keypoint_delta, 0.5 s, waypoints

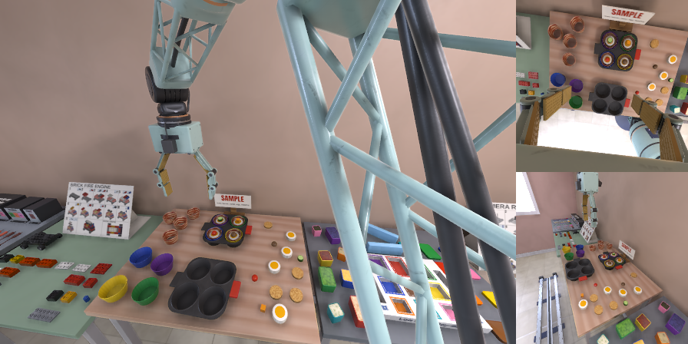R -240 332 513, 0 100 0, 99 0 -12, 148. Base. Camera 1528, 0 44 90, 100 0 0

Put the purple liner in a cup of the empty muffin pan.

R455572489582500489420500508
